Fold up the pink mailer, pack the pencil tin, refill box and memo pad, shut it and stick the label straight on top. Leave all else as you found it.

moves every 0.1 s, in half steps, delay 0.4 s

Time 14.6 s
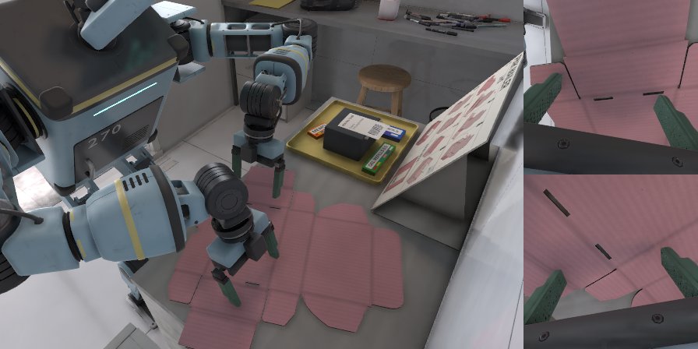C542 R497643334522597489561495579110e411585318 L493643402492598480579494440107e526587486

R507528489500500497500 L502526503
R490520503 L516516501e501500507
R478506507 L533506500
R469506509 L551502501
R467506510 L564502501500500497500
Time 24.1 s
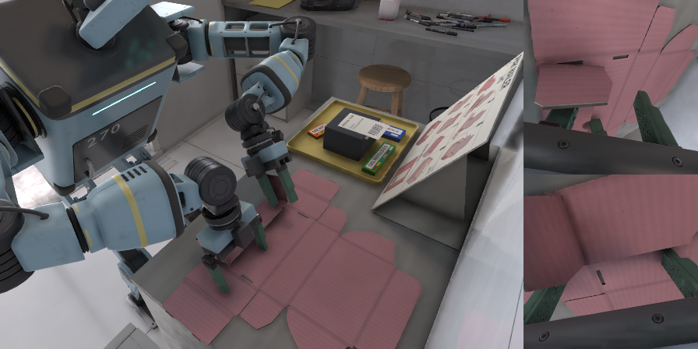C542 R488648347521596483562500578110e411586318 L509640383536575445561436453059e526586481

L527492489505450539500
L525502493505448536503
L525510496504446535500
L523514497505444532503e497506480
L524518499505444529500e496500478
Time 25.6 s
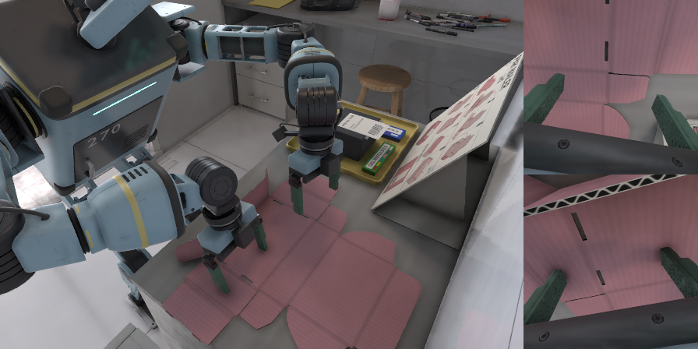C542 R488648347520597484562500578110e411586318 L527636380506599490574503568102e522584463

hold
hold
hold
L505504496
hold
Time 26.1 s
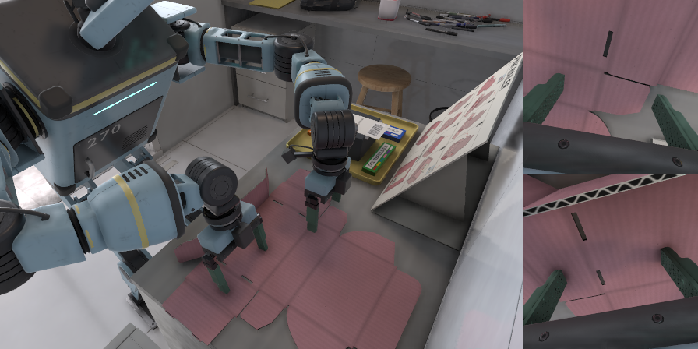C542 R488648347520597484562500578110e411586318 L531645378502600495561503579102e520588458

L502506496
hold
L503504498
hold
L506508495500502500500
L513520490
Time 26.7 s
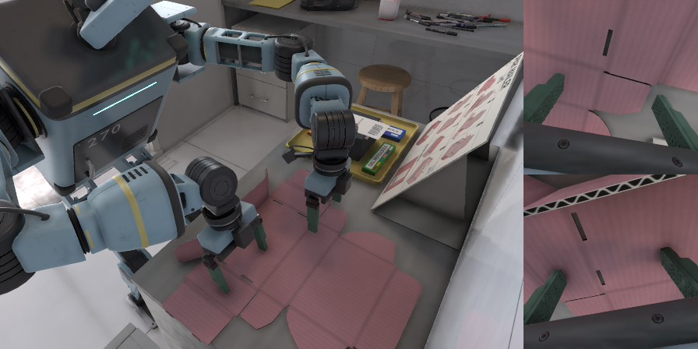C542 R488648347520597484562500578110e411586318 L531645378502600494561503579102e520588458

L513526490500502500500
L508522494
L503518498
L500518497
L500518497500500500492
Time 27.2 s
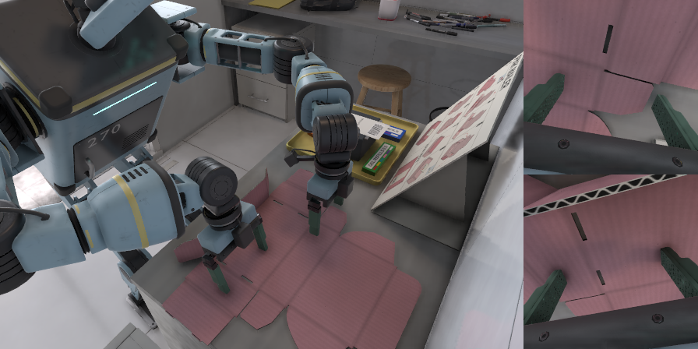C542 R488648347520597484562500578110e411586318 L533648376502600494562503578102e519590456

L502522499501500502500
L499526496500502503487
L497526492
L498528494
hold
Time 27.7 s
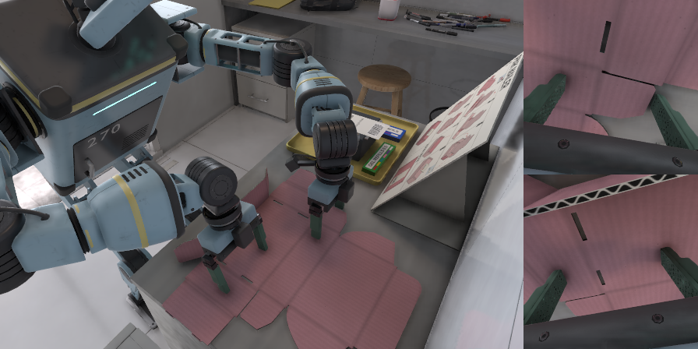C542 R488648347521596484562500578110e411586318 L534650377504600495562501579095e519591456

hold
L497520492509500495495
L495514491522500486500
L494508489531502478500
L493506488533502477500
L492506486533502477490
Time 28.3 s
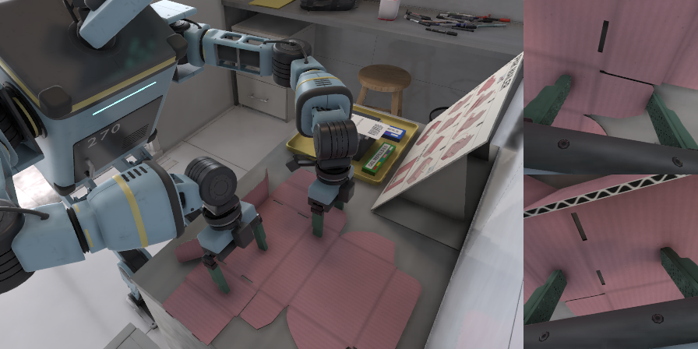C542 R488648347521596483562500578110e411586318 L533649377505600497562499578088e519590455

L489508483531502478500e453490430
L485512481526502482494
L485514481521502484500
L486518483512502493500
L490520487500502503512
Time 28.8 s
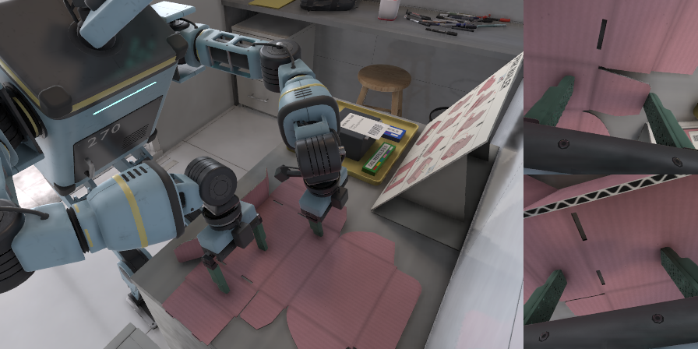C542 R488648347521596483562500578110e411586318 L533645377524594522558468574081e512587442

L498510497484502515500
L506500505468502525500
L513504513456502534500
L522504521448500541490
L520512520443498544500e556530624
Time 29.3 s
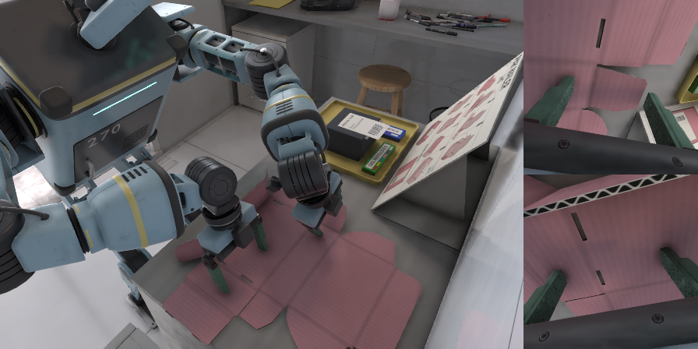C542 R488648347521596483562500578110e411586318 L533643376531590531556456571089e507584435

L517512515442498546481e543540616
L512506509442500546500
L508500501445500543494
L500494490453498534500
L494494482462498527482
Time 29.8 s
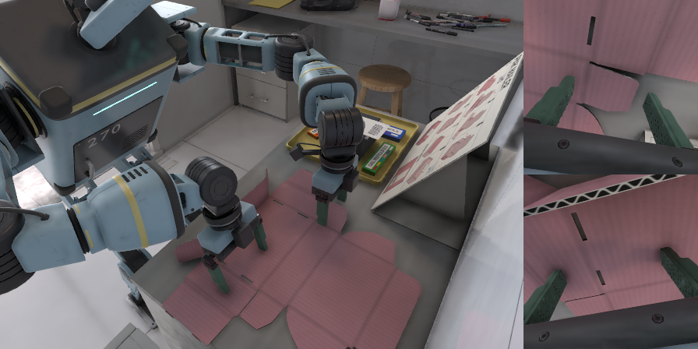C542 R488648347521596484562500578110e411586318 L536645381495599485562515577066e522590464

L490490480475500520500
L488486479485500514500
L478478469
L471472459e499482476
L467474452498502501500
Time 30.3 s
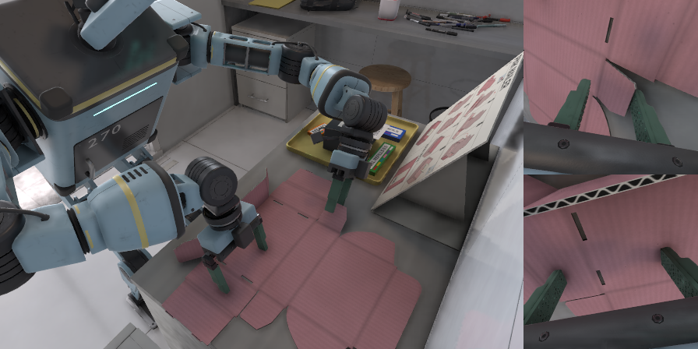C542 R488648347520597484562500578110e411586318 L535644379468581451551558564043e524601478

L467484452497500502500
L470506455
L474524460
L482536471
L490534480
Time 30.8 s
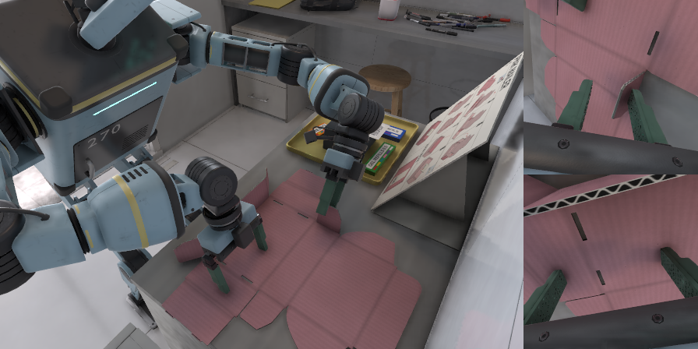C542 R488648347520597484562500578110e411586318 L528637370464577447548564560043e524600474

L496530488
L499524493
L502514496
hold
L503500498508500497500
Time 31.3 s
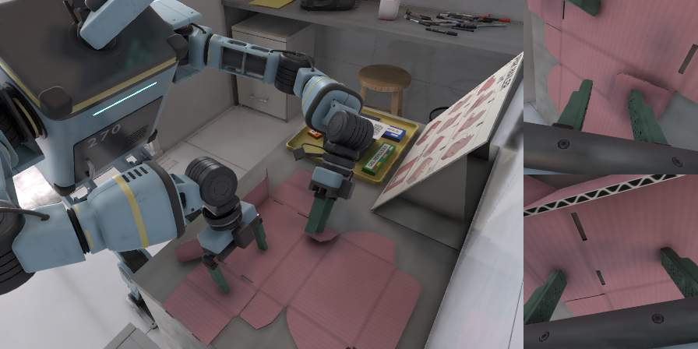C542 R488648347520597484562500578110e411586318 L522642363464577446548564560042e522603467

L503490500514500492500
L505480504521500484500e504450482
L509474508527502479500
L517474515531502478500
L524482522533500477496
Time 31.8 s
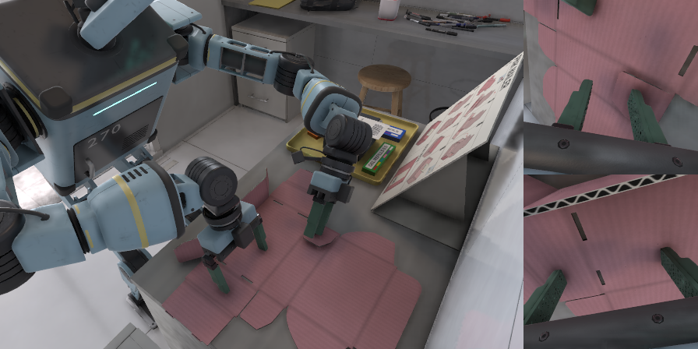C542 R488648347520597484562500578110e411586318 L522643362466579449549561562042e521603466

L529502518532500483500
L535522509531502488494
L536532505532502493500
L536530505531502491496
L536530505531502491500
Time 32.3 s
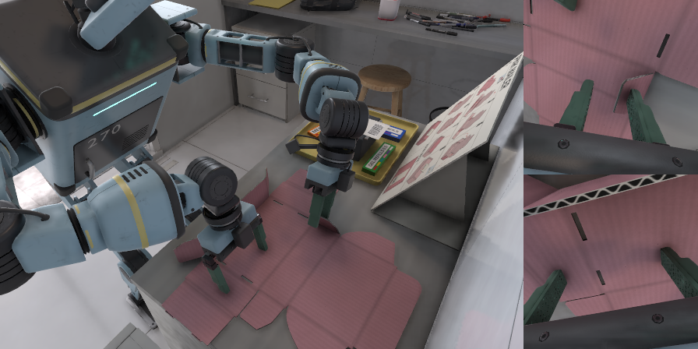C542 R488648347521596484562500578110e411586318 L527637367485595474559530575038e520589457

L534530504529502492500
L520520502518502496500
hold
L504504499502500499500
L503504498
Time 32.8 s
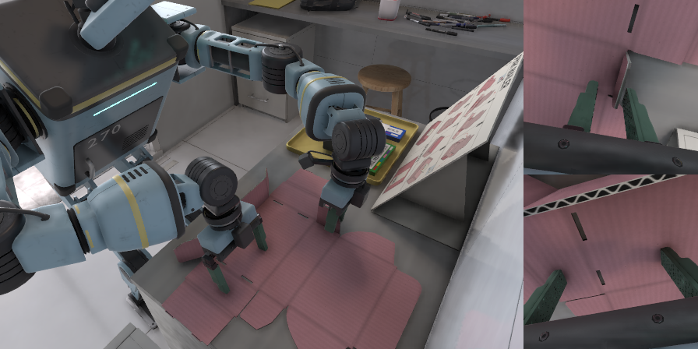C542 R488648347520597484562500578110e411586318 L536644369493600503562502578030e509588438

hold
hold
hold
L502504496500500500497
hold
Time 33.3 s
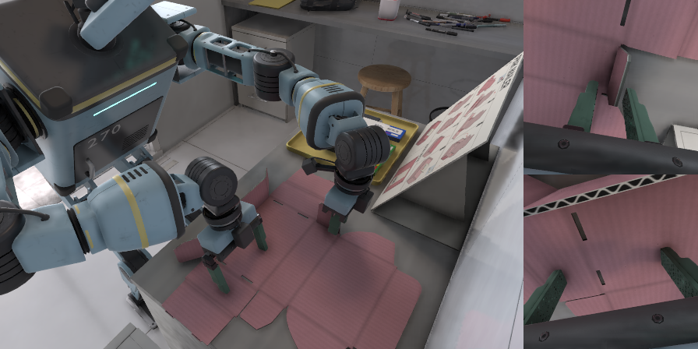C542 R488648347520597484562500578110e411586318 L537645369493600506562500578030e507588436

L502504496500500500497
hold
L503502498501500502497
hold
L503504498500500500497
hold
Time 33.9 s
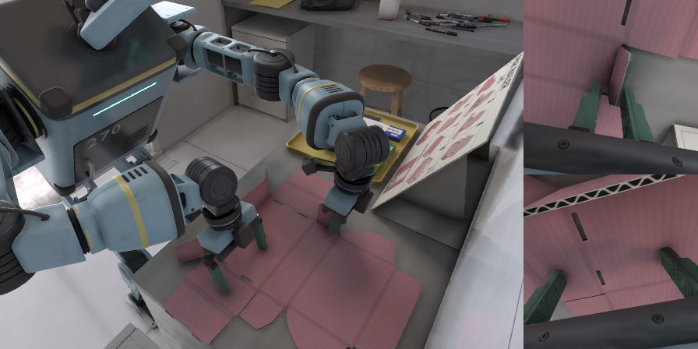C542 R488648347520597484562500578110e411586318 L537645369494600505562500578024e507588436

L503504498500500500497
hold
L500502497500500500497
hold
L503504498501500502497
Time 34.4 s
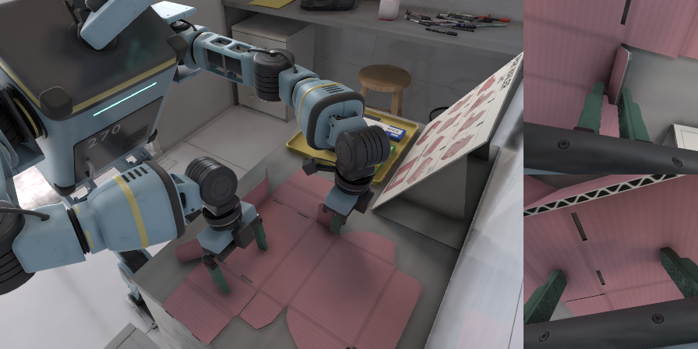C542 R488648347520597484562500578110e411586318 L537645369494600505562500578015e507588436

L503504498
L503504498500500500497
L504502499500500500500
hold
L501496502496500495500
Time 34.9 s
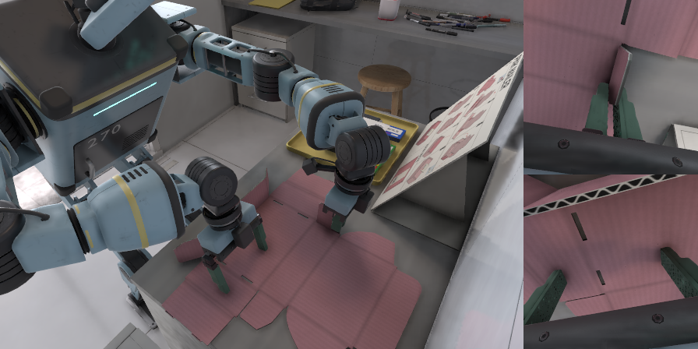C542 R488648347520597484562500578110e411586318 L536645369493600506562500578008e507588435

L495486504491500489500
L489480509489500486500
L486476511488500481500e538472565
R496540498502498503500 L481476515487498480500
L477476516485498481500
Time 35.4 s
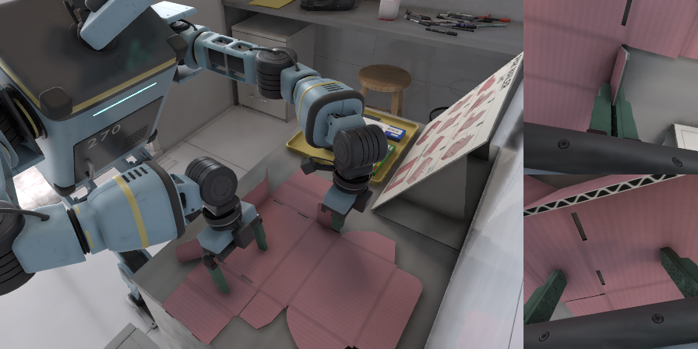C542 R488648347520597484562500578110e411586318 L536644369497600502563500578003e511587441

L472480519482500481500
L468486520483500478500
L464492523483500478500
L464500523484500479500
L466510521484502479500e510496538
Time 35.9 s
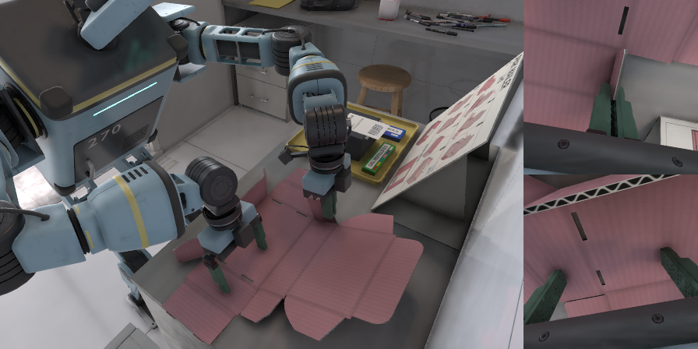C542 R488648347520597485561500580110e411586318 L532639373515598489562499578003e519583455

L468518520485500481500e507498532
L469526519486500483500
L475530517488500484500
L481532512489500486500
L486530508490500490500
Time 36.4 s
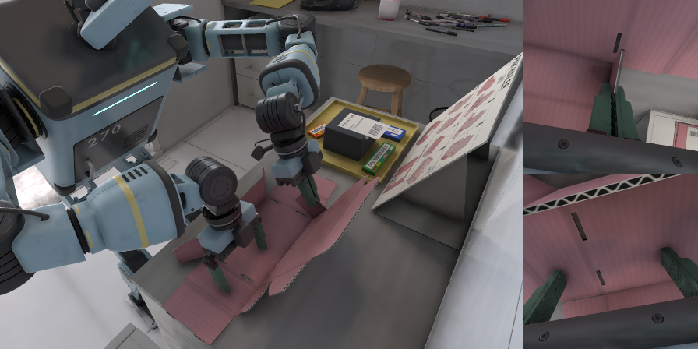C542 R488648348521597485560500580110e411586318 L523638380538588470562499578003e524580471

L492526503
hold
hold
hold
hold
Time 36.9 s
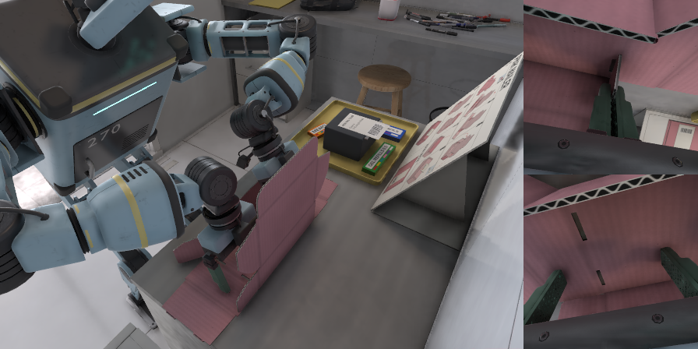C542 R488648348521597484560500580110e411586318 L519641384549578461562500578003e524583473

L503518498
R495536494502504503490 L503520498
R492508486506502501500 L503520498
R488478479510502497470
R485468471514500492500 L503516498501500502500
R484472470516498488474
R483486465517498486500
R483488465519498488474
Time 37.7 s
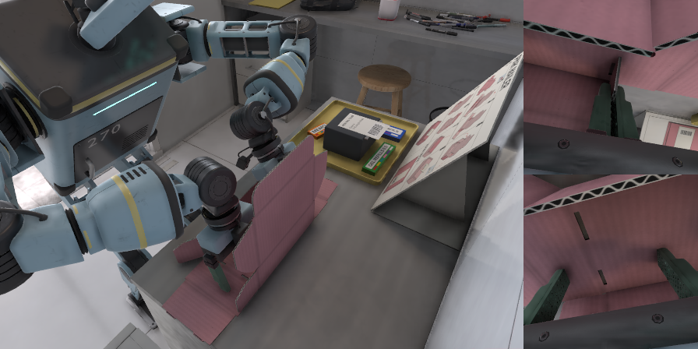C542 R487648347520597485560500580099e410586317 L519642383549578461562500578003e525584474

R482490464517498489500
R483488465516498488475
R483490465517498486500
R485492461521498484482
R492494451525496480500
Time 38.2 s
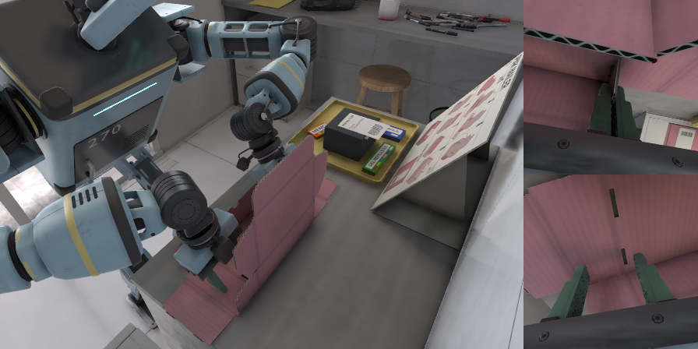C542 R482642338530595500558482579045e395587310 L519643383549578461562500578003e525584474

R503498442530496474494
R529504437532496470500e473532498
R553508444531496471500
R569508481523496477500
R567510524512500486500 L502512499
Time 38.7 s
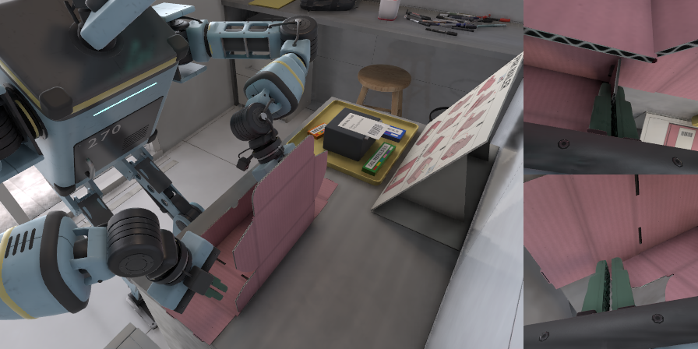C542 R478639326545587520550456575000e376593306 L519643383549578461562500578003e525584474

R524508547497504490500
R475504550485508491500
R457502549473510498500
R466500554469508509500
R483500559469506519500
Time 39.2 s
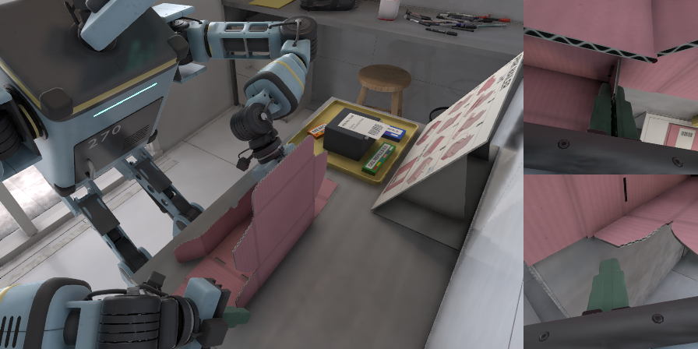C542 R492640321561570537537433565000e380600307 L519643383549578461562500578003e525584474

R494502558472506527500
R509502554475506530500
R525502552475506527500e598466525
R540504545474504525500e610464536
R552510543471504528500
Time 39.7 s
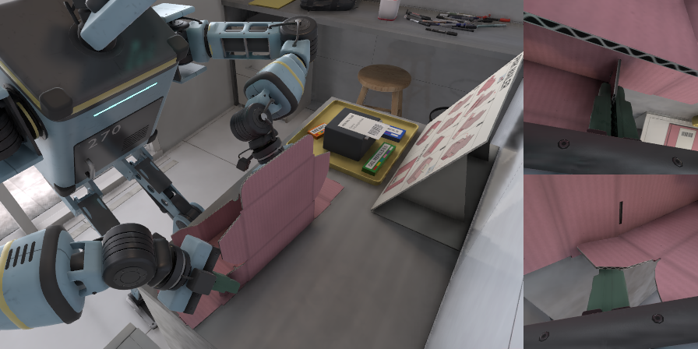C542 R484640334560578517544450575000e377594306 L519643383549578461562500578003e525584474

R557518537469502529500
R553524535472498527500
R497506502504498499510 L499504496498502501495
R484512505508496497505 L494504492498504501495
hold
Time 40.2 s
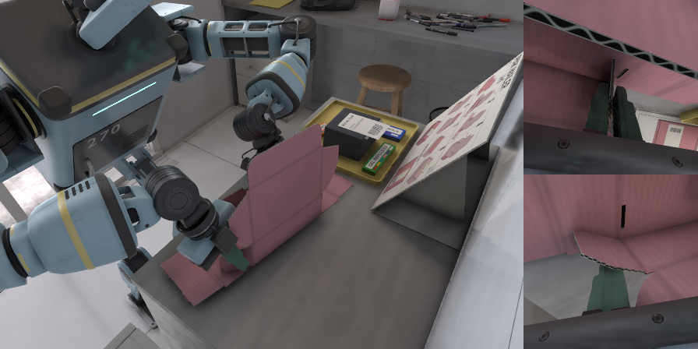C542 R491637342543590492560479577000e400584312 L523643386554577466557496582009e525584475

hold
hold
L494502495500506503500
L494502495500506503490
hold
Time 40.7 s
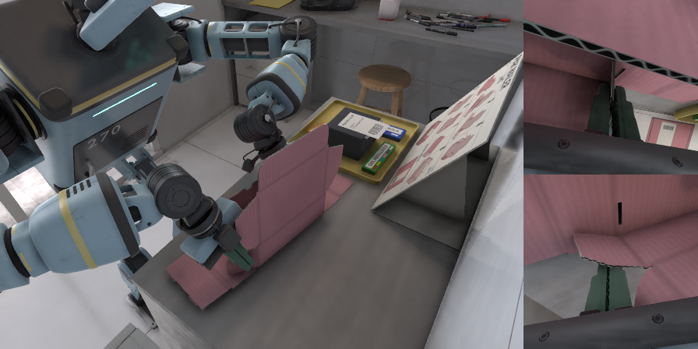C542 R491636341546589494559474576000e396585310 L524643387555577468555496584005e525584474

R505510509
hold
R503510508498498507500
R496508501508500497500
R485506491521500484500
